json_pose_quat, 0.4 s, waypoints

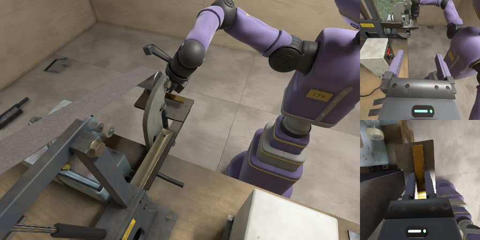R 304 -484 217, 1 -52 -85, -100 -1 0, 19. L 349 120 369, -15 -98 -15, -99 16 -4, 68. Camera 705 -243 649, -57 -26 -78, -39 92 -3
{"right": {"position": [0.304, -0.484, 0.217], "rotation": [0.190, 0.683, -0.679, 0.193], "gripper": 0.019}, "left": {"position": [0.349, 0.120, 0.369], "rotation": [0.488, 0.482, -0.586, 0.432], "gripper": 0.068}}

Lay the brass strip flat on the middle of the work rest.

{"right": {"position": [0.304, -0.483, 0.208], "rotation": [0.191, 0.683, -0.677, 0.194], "gripper": 0.000}, "left": {"position": [0.348, 0.121, 0.369], "rotation": [0.488, 0.482, -0.585, 0.433]}}
